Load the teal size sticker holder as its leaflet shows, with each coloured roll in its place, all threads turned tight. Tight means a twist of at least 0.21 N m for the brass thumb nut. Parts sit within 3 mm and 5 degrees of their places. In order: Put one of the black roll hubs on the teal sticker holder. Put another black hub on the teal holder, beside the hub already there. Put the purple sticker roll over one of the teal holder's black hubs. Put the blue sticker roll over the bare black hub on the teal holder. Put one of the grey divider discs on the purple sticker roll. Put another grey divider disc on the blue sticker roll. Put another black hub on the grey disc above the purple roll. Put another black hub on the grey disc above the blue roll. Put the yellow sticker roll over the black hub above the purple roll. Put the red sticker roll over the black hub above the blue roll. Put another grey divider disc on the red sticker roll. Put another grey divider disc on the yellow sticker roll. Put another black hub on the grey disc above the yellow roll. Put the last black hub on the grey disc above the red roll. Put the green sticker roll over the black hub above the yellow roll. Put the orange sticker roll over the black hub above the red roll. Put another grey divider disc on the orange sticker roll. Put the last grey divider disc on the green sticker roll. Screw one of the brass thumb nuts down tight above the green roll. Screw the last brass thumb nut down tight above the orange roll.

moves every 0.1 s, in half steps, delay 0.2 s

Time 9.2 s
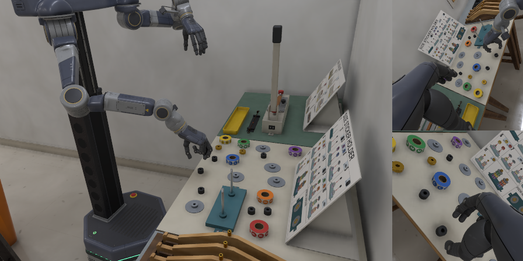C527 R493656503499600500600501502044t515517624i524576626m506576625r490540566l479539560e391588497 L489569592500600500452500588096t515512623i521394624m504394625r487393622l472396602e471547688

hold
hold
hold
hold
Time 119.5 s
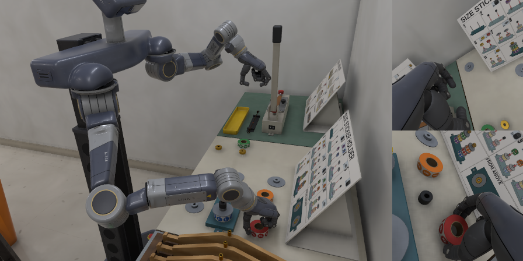C527 R537669421500600500591500542053t515512624i524581626m506579626r490540566l478539559e438621394 L550596533500600500403500523023t517480607i516426608m506456574r490460566l478461560e510583606

Ri500495500
Rt500501500i500499500m500498500
Rt500510499i499498499m500495499r500500499l500500499
Rt501517498i499495499m500492499r500500497l501500497
R498490499t501520498i499492499m500491498
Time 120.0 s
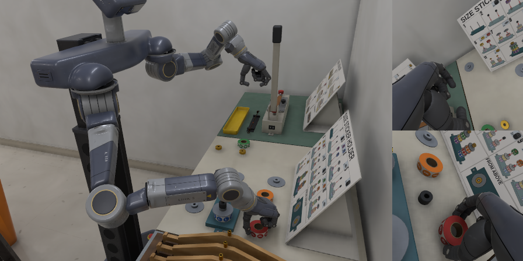C527 R537669421500600500591500542053t515511624i524578626m506579625r490540566l478539559e438620394 L550596533500600500403500523023t517480607i516426608m506456574r490460566l478461560e510583606

R498480499t501518498r500500497
R500464500t501518498i499491499m499490498r500500497l501500498
R496450502l501500498
R486442507500498500500r500500497l500500498
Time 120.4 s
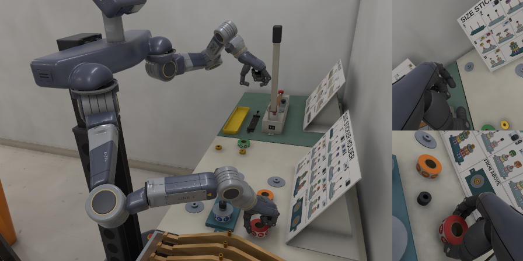C527 R537666421500600500591500541049t515514624i524578625m507578625r490540562l479539557e438619393 L550596533500600500403500523023t517480607i516426608m506456574r490460566l478461560e510583606

R474436509m500490498r500500497l500500498e491474482
R463426516500498500500e486468478
R455416520500496500500r500501498l500501498
R449418526
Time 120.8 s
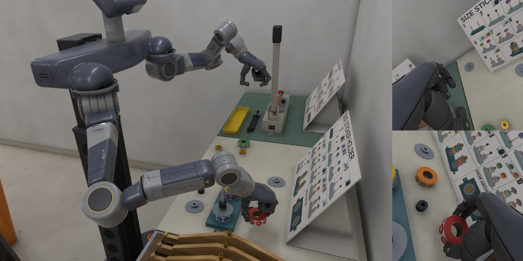C527 R533653423500600500591500542049t515513624i523577625m506578625r490540559l479539554e436614389 L550596533500600500403500523023t517480607i516426608m506456574r490460566l478461560e510583606

R444426530
R439446536r499501499l500501499
R440466539e473494494
R447484536502498501500e475498498
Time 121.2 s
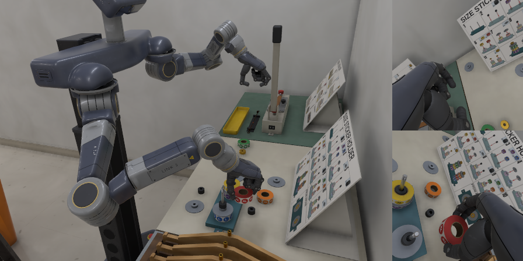C527 R522636428501600500590500544049t515513624i523577625m506578625r490540557l479540552e431610386 L550596533500600500403500523023t517480607i516426608m506456574r490460566l478461560e510583606

R457496531r500502499l500501499
R475500519
hold
hold
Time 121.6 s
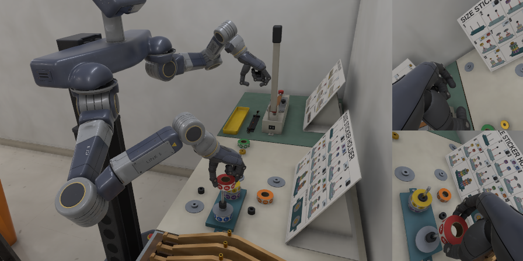C527 R512633435500600500590500544049t515513624i523577625m506578625r490542556l478542551e426610386 L550596533500600500403500523023t517480607i516426608m506456574r490460566l478461560e510583606

hold
hold
R497512501
R498524503498500499500t500518498
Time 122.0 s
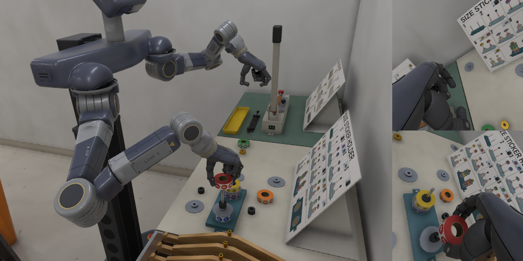C527 R511633435500600500590500544049t515513624i523577625m506578625r490543556l478542551e426610386 L550596533500600500403500523023t517480607i516426608m506456574r490460566l478461560e510583606

R498520503
R497512501
R498510499
R498510499
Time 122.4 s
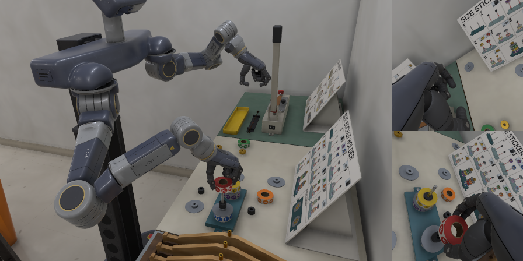C527 R511637436500600500590500544049t515513625i523577625m506578625r490543556l478542551e425613387 L550596533500600500403500523023t517480607i516426608m506456574r490460566l478461560e510583606

R497514501
R497520501
R497528501
R497536501
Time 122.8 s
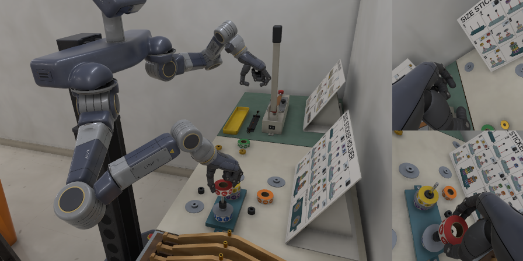C527 R511640436500600500590500544049t515513625i523577625m506578625r490543556l478542551e423615389 L550596533500600500403500523023t517480607i516426608m506456574r490460566l478461560e510583606

R499540502e487514508
R499538502
R498528499
R498518499
